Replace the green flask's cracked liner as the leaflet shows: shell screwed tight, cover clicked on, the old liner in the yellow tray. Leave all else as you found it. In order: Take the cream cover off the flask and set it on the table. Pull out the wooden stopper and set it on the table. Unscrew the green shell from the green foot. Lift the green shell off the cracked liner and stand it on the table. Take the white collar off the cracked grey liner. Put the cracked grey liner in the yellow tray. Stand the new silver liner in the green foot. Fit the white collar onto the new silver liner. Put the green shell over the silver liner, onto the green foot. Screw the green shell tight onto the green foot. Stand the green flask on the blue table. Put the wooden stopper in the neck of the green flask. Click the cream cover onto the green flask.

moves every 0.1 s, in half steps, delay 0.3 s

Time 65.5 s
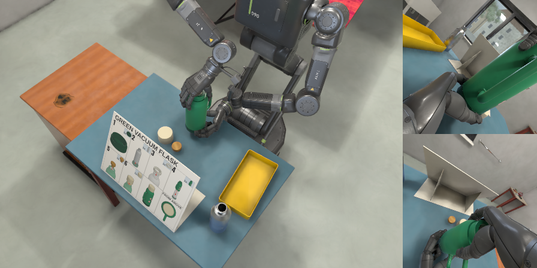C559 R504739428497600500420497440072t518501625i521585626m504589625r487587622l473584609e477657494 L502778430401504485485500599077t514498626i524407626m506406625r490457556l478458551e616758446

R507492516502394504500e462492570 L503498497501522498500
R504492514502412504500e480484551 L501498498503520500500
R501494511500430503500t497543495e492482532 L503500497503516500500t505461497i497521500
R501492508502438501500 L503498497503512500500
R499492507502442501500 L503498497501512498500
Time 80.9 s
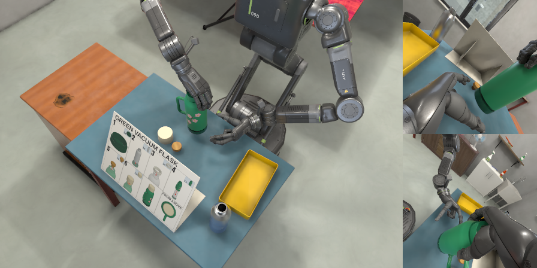C559 R504737431500600496574498433072t515500625i522584626m504589626r487587622l473584609e456677517 L524777426405520525524495597096t515512623i524394624m506394625r490459566l478461559e645739425

R502498494504568498500 L515496517495482491500
R501500493504574498500 L510498513496486492500
R499502492503580500500 L508498509497490495500
R498504490503590500500 L505498507498494496500
R493510489504602501500
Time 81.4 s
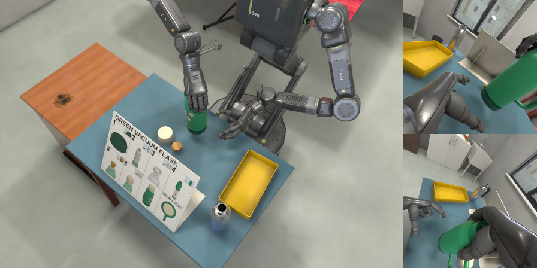C559 R505738429499600499523500403072t515500625i522584626m505589626r488587622l473584609e459665516 L529777430406533502502499600096t515512623i524394624m506394625r490459566l478461559e645743429

R492512491504610501500t501542496r500492500e552504419
R491514492504616501500e561506415
R490516497504616501500e562516419
R487518500504614501500e563526425
R486520504504614501500t502542496e558538434
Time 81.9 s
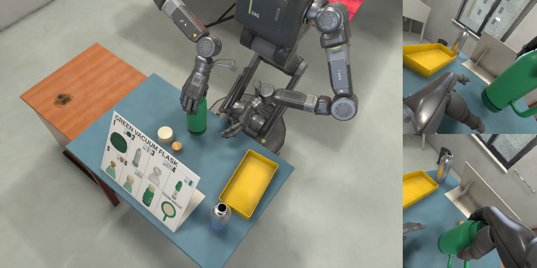C559 R504741426501600503445503416072t515500625i522584626m505589626r488587622l473584609e467666502 L530778431407536497497500600096t515512623i524394624m506394625r490459566l478461559e644744431

R487518507504612501500e554544443
R490516510504598501500e544538458
R491516511504582501500e534534471
R494514511502558501500e522532479
R495514509500538500500e513522487
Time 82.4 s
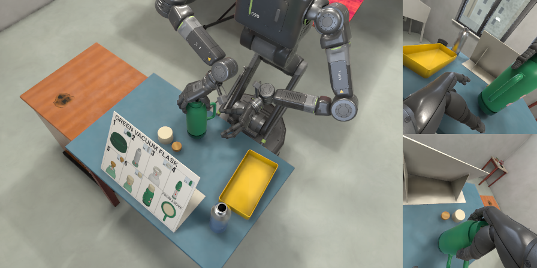C559 R501747426504600503400504501072t517500625i522584626m505588626r488586622l473584609e481674485 L530778431407536497497500600096t515512623i524394624m506394625r490459566l478461559e644745430

R498512506500518500500
R499508504
R502506504502500501500
hold
R500498503
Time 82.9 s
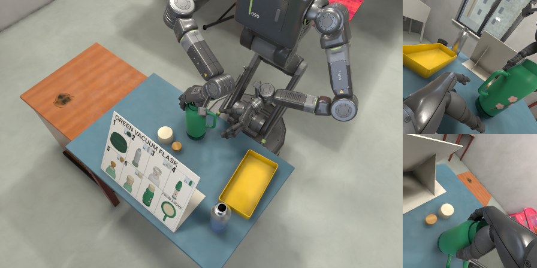C559 R499752427505600503412503547072t517500625i522584626m504588626r488586622l473584609e486680481 L530778431407536497497500600096t515512623i524394624m506394625r490459566l478461559e644745430

hold
Rt499542495i498477497
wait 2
R502500501
R501504498e503518497
R501510498501500498500e501526498
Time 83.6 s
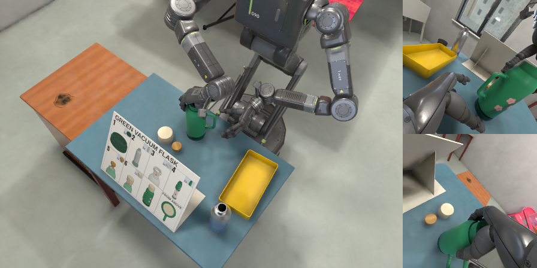C559 R499753427504600504412502547072t517500625i521584626m504589626r488586622l473584609e487681480 L530778431407536497497500600096t515512623i524394624m506394625r490459566l478461559e644745430

R502516501e499526502
R502518501501492498500
R504518498500480500500
R507518498500462500500t502546494i500478497m500487498r500495499e495488503
R508518496501444498500e488480508
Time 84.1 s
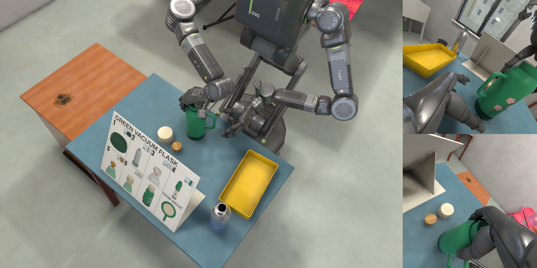C559 R499753427504600504412502547072t516500625i520584626m504589626r487587622l473584609e487684480 L530777431407536497497500600096t515512623i524394624m506394625r490459566l478461559e644744430

R511518496501424498500e476486517
R513518497501408498500
R514518501500400500500
R516518503500396500500
R515518504502394501500e452484546
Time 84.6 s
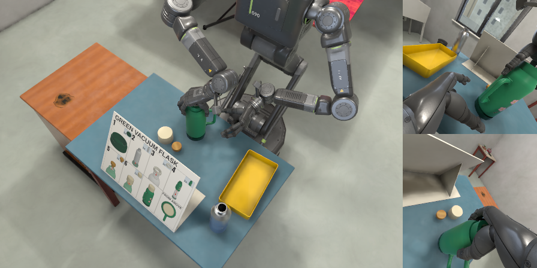C559 R501753426502600505400501504071t516501625i520585626m503590625r487588622l473584609e484680482 L530778431407536497497500600096t515512623i524394624m506394625r490459566l478461559e644744431

R515518507503392500500e455482549
R514518511502394501500e452488556
R513518513500394500500e455488559
R509518518502394501500e459488557
R508518519502396501500e467484553
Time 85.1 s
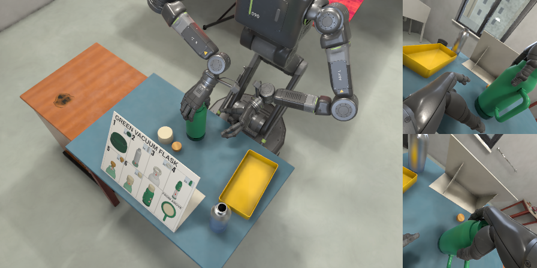C559 R504753426497600505434501425071t516501625i520585626m503589625r487587621l473584609e472674493 L530777431407536497497500600096t515512623i524394624m506394625r490459566l478461559e644745430

R505518519500406500500e479486539
R502518520501416498500e495476519
R499518517501426498500e510464500
R497518513501440498500e513470493
R494516511500452500500e496504505
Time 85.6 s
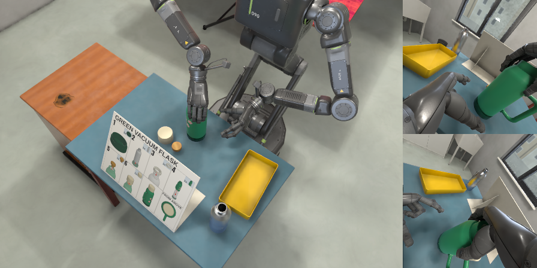C559 R506753428494600500514501401071t517501625i520585625m503589625r487587621l473584609e463668506 L530777431407536497497500600096t515512623i524394624m506394625r490459566l478461559e644745430

R495516509500458500500e474552520
R494516511500460500500e462582528
R494516511500458500500e465596531
R493516512500444500500e472616529
R492516514501428498500e486628514
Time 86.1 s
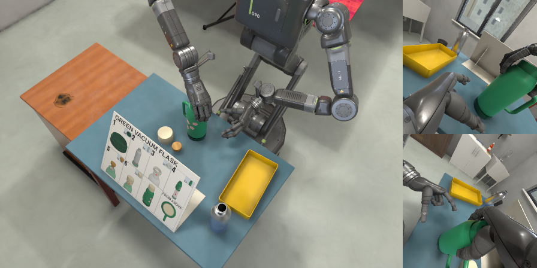C559 R506753430494600498557501418071t518501625i520585625m503589625r487587621l473584609e463664509 L530777431407536497497500600096t515512623i524394624m506394625r490459566l478461559e644745430

R489516514501416498500e501612498
R486516514501406498500e519572469
R486516512500400500500e531542448
R485514509500396500500e541526433
R485514506502404501500e546516430
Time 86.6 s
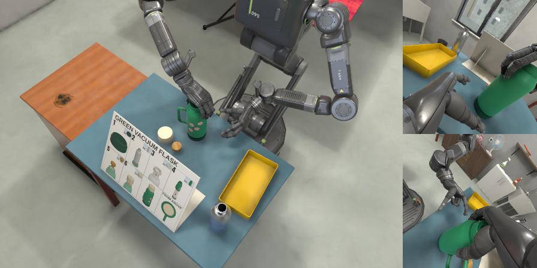C559 R505753432496600495592502461071t518501625i521585625m503589625r487587621l473584609e458689513 L530777431407536497497500600096t515512623i524394624m506394625r490459566l478461559e644745431

R486514504503416500500e548510434
R489514504503434500500e541506449
R492514504500456500500e528506466
R495510503500474500500e516504480
R496496505502488501500e508498486
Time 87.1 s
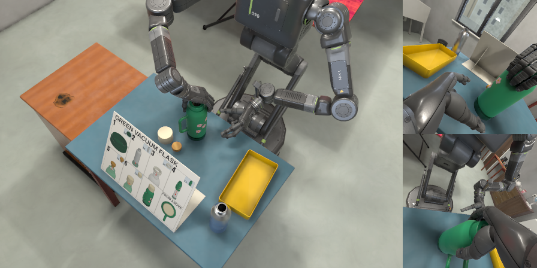C559 R502753433501600493593502538071t518501625i521585625m503589625r487587621l473584609e467694498 L530777431407536497497500600096t515512623i524394624m506394625r490459566l478461559e644745430

R497482503 L499498502
R497468503500498500500e497476500
R500462503e497472497
R500472503e497478500
R500484503
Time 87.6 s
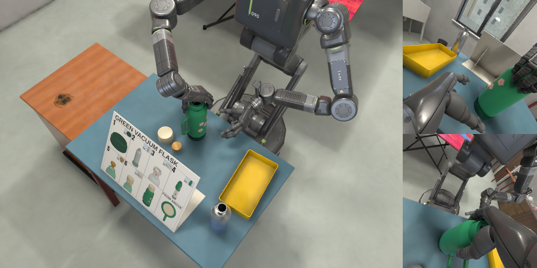C559 R501751433501600494585502552071t518501625i521585626m503589625r487587621l473584609e471693494 L530777431407536497497500600096t515512623i524394624m506394625r490459566l478461559e644745430

R500492503
hold
hold
hold
hold
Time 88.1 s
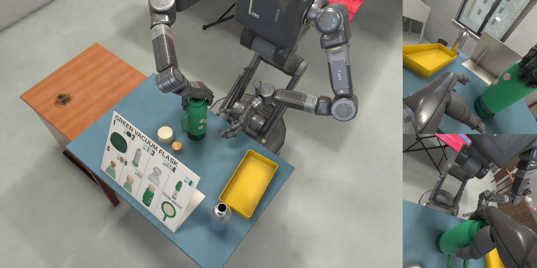C559 R501747433502600494585502553071t518501625i521585626m503589625r487587621l473584609e471689494 L530777431407536497497500600096t515512623i524394624m506394625r490459566l478461559e644745430

hold
R499498502
hold
hold
R500498503
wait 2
R500492503
R502482501502500501500
R504464501502510501500
R507448501504522501500
R509434502503544500500
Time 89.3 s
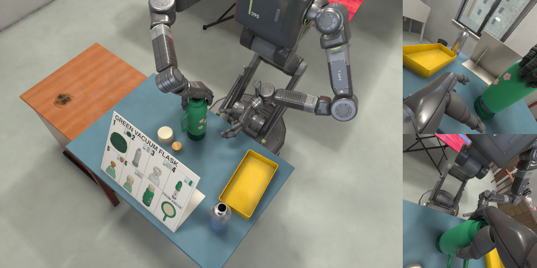C559 R501746433501600494585502553071t518501625i521585626m503589625r487587621l473584609e471689494 L530777431407536497497500600096t515512623i524394624m506394625r490459566l478461559e644745430

R512426502503564500500e466458545
R509420502500584500500e456450565
R510418500500598500500e455446575
R511418499500604500500e461438577
R511416496498606499500e476426568
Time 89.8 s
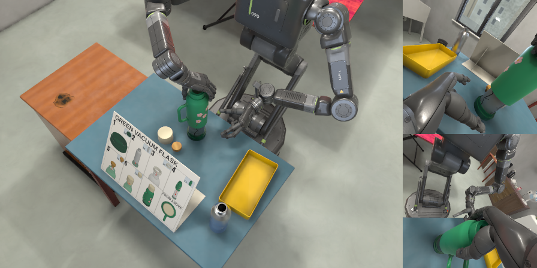C559 R503732432499600497598502520071t518501625i521585626m503589625r487587621l473584609e467682499 L530777431407536497497500600096t515512623i524394624m506394625r490459566l478461559e644745430

R511416493498604499500e491414559
R509418492498604499500e505404551
R504420495498600499500e522392543
R496426499498594499500e534394535
R477446512501574498500e527420540
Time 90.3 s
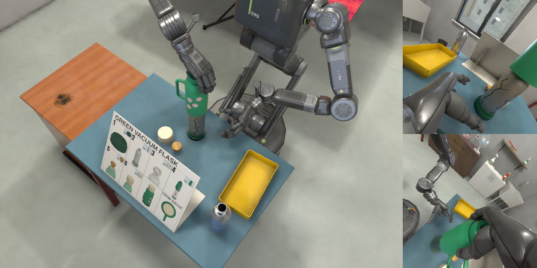C559 R505712431496600498577502436071t518501625i521585626m503589625r487587621l473584609e459665516 L530777431407536497497500600096t515512623i524394624m506394625r490459566l478461559e644745430

R457468527501552498500
R439498544500528500500
R430520552
R434546550e469534557
R445564543e474538546
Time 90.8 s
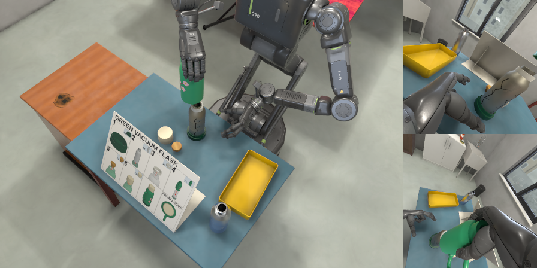C559 R500698434496600501522501403071t518501625i521585626m503589625r487587621l473584609e464644527 L530777431407536497497500600096t515512623i524394624m506394625r490459566l478461559e644745430

R459584531e476540532
R471598523e479544516
R478608518e482544506
R479614516e483546502
R480612515e485546496
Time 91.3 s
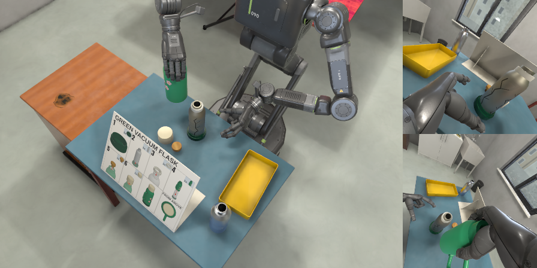C559 R485714444496600500521501402071t518501625i521585626m503589625r487587621l473584609e457652540 L530777431407536497497500600096t515512623i524394624m506394625r490459566l478461559e644745430

R482610516e484556497
R484598513e484562500
R488584511e487560500
R492564507e493542497
R496550505e498524490
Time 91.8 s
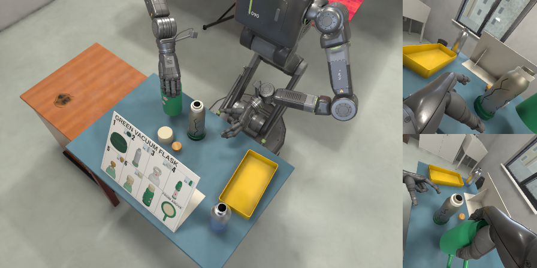C559 R480742448496600501521501402071t518501625i521585626m503589625r487587621l473584609e452664540 L530777431407536497497500600096t515512623i524394624m506394625r490459566l478461559e644744430

R499538502e498516490
R501528498
R503522500
R503512500
R500504500
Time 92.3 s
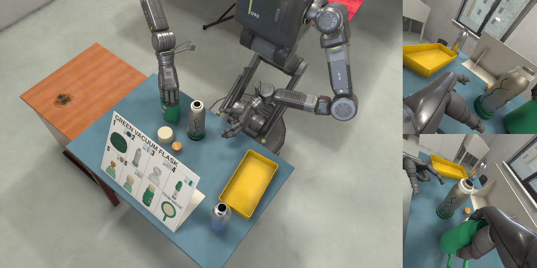C559 R478757449496600501521501402071t518501625i521585626m503589625r487587621l473584609e451674539 L530778431407536497497500600096t515512623i524394624m506394625r490459566l478461559e644745430

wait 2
R502498501
hold
Rt500528499i500486499m500492499r501496500
R502500501t500505500i500498500m500499500r500499500
Rt500499500i500501500m500501500r500501500l500501500
R500498500t500499500i500501500m500501500r500502500l500502500
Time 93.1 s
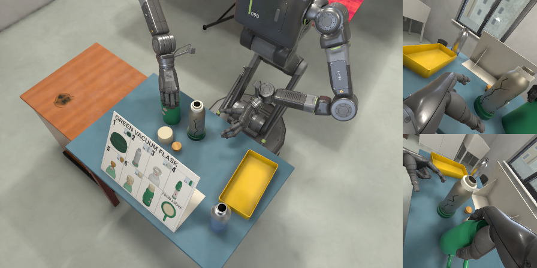C559 R479760449496600501521501402071t518501625i521585626m503589625r487587621l473584609e451676538 L530777431407536497497500600096t515512623i524394624m506394625r490459566l478461559e644745430

Rt500499500i500502500m500502500r500502500l500503500
Rt500499500i500502500m500503500r500503500
Rt499493500i500510500m500508500r500510500l500508498
Rt498493499i500511500m500508500r500511500l500512496
R502494501t498496500i500509500m501506500r501508500l500511496
R502484501t498501500i500504500
R502468501
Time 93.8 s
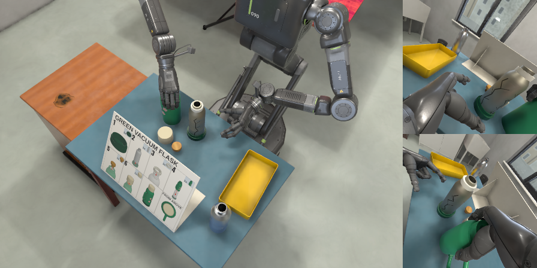C559 R478760449496600501521501402083t518495625i521591626m503595625r487593622l472589609e451676538 L530777431407536497497500600096t515512623i524394624m506394625r490459566l478461559e644745430

R503448500
R504432498500504500500
R508430493500510500500e505466507
R516442487501520498500e506468492 L500498500
R528458479500532497500e509474473 L497494500
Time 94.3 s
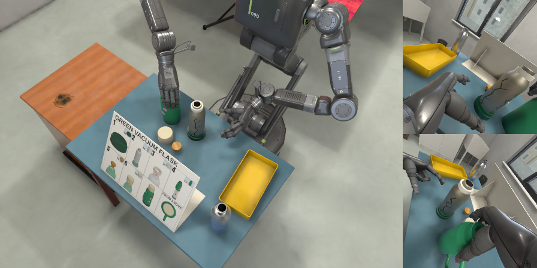C559 R479755449496600500521501402092t515493625i521600626m504600625r488601622l472600605e451674539 L530777431407536497497500600096t515512623i524394624m506394625r490459566l478461559e644745430

R537472470498544499500 L496490499500500497500
R544482464498552499500 L491482498499500494500
R547484461498558499500 L487476497499500492500
R547486461498560499500 L481470498500502490500
R547486461498560499500 L480468496500502487500
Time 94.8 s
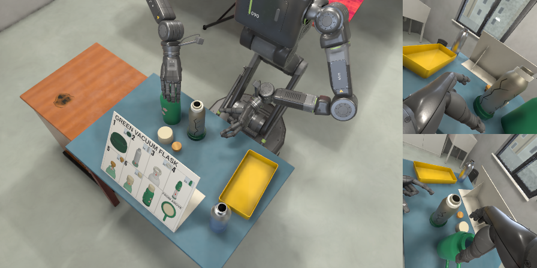C559 R483742445497600501499501400093t515493624i521600626m504600625r488601622l472600605e452667536 L530777431407537497497500600096t515512623i524394624m506394625r490459566l478461559e643745430

R547488461498558499500e541488405 L481468498500502487500
R547490464498556499500e547488407 L481470498499500489500
R542488467498550499500e548490418 L484474497499500492500
R534490474498542499500 L488480498501500493500
R523492485498528499500 L493486499
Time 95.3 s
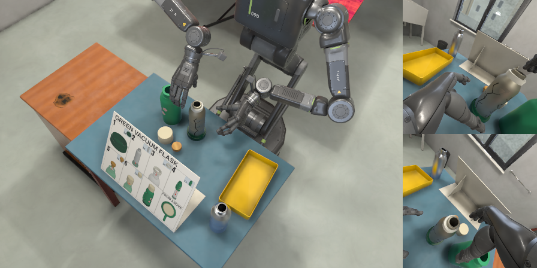C559 R495739435499600501451500413093t515493624i521600626m504600625r488601622l472600605e459666515 L525770430411545498498500600096t515512623i524394624m506394625r490459566l478461559e639743427

R513496493498516499500 L495490503500502497500
R504498498500508500500
L500496503500500500500
hold
hold
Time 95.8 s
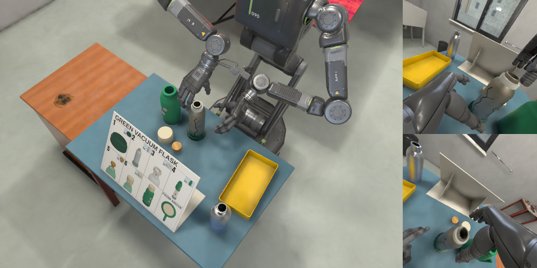C559 R503737429500600500426500433093t515493624i521600626m504600625r488601622l472600605e468665500 L523766429414550499498500600096t515512623i524394624m506394625r490459566l478461559e635742425

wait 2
Li499500500m499500500r500502509l501501503
Li498500500r499497531l501501520
Li497500500m498500500r497466552l498482543
Li498500500r498440544l493446542
Lr499445522l491437521
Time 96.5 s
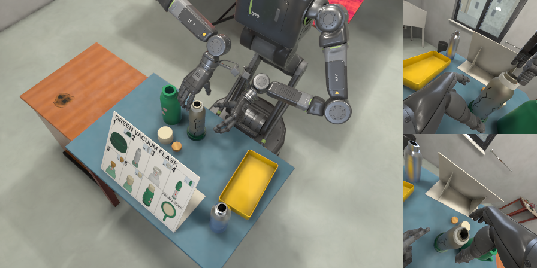C559 R503737429500600500425500434093t515493624i521600626m504600625r488601622l472600605e469665500 L523766430414550499498500600096t515512623i524394624m506394625r490460568l479462560e635742425

Lr499466503l495456499
Lr500485498l500482493
Rt500502500i500499500m500498500r500499500l500502499 L499498502t500498500i500502500m500502500r500497498l501498499
R500500503t500508500i500494500m500493500r500493500l500497501 L493498502t500495501i500505501m500505500r500502499
R500502503t500512500i500489500m500488500r500488500l500493503 L483498502t500495501i500505501m500506500r500504500
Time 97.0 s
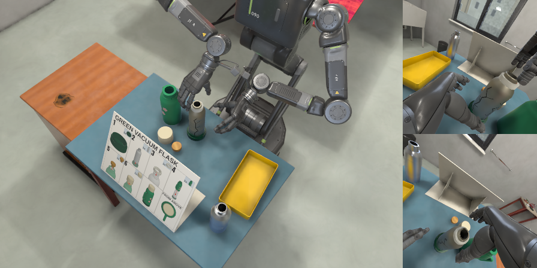C559 R503737429500600500425500434093t515493624i521600626m504600625r488601622l472600605e469665500 L523766430414550499498500600096t515512623i521394624m504394625r488400623l471402606e635742425

R500508503t500511500i500490500m500488500r500488500 L469498501t500494501i500504501m500501500
R499514502t500504500i500497500m500495500r500495500l500494503 L454498499t500498500i500502500m500502500
R499518502t500503500i500497500m500497500r500497500l500494502 L445500502
R500520500t500506500i500499500 L442500502e443506500
R502520501t499500500i500501500r500499500 L445498502
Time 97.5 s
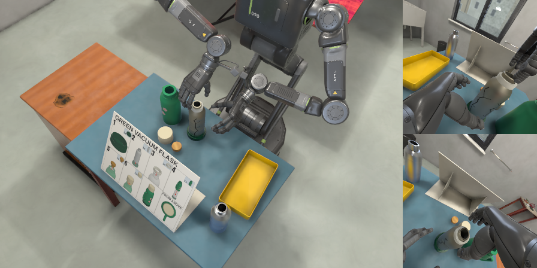C559 R503738429500600500425500434070t515504625i521590626m504589625r488590622l472595607e469665500 L520766429413550499498500600092t515507624i521400625m504399625r488399622l472400605e632743425

R502518501t499500500i500501500 L450498501
R502516501t500512500i500494500m500496500 L463498501
R500514503t501500500i500501500m499500500 L478498502
R500510503t500498500i500502500m500501500 L492498501
Rt500493500i500500499
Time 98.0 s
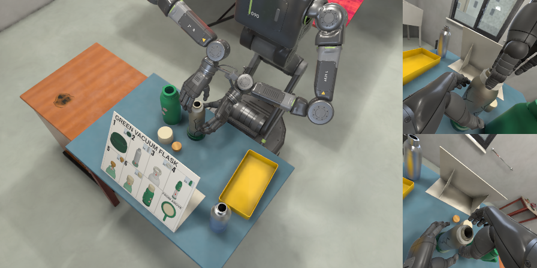C559 R503743429500600500425500434065t515507625i521589626m504586625r488587622l472589609e469668499 L506766429413550499498500600091t515506624i521401625m504400625r488399622l472400605e618745425

R502500501
L500498503
hold
hold
hold
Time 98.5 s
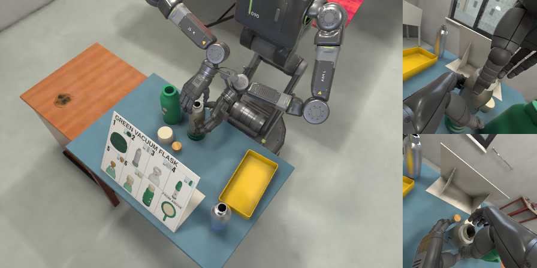C559 R503746429500600500425500434064t515507625i521586625m504586625r488587622l472589609e469670498 L502766429414550499498500600091t515506624i521401625m504400625r488399622l472400605e616745426

Rt500503499i500494500m500496500r500496500l500494500 Lt500493500i500506500m500505500r500503500l500503502
Rt500509499i500489500m500490500r500490500l500489500 L502500501t500488500i500511500m500511500r500509500l500508504
Rt500511500i500487500m500488500r500488500l500488500 Lt499486500i500513500m500512500r500511500l501509504
Rt500512500i500490500m500488500r500488500l500495500 L502498501t499486500i500513500m500512500r500511500l501508503
Rt500509500i500496500m500495500r500495500l500494500 Lt500493500i500506500m500511500r500511500l500508501
Rt500499500i500499500m500500499r500495500l500495500 Lt500499500i500501500m500505500r500510500
Rt501508499i500495499m500498499 Lt501490500i500504500m500501500r500506500l500506500
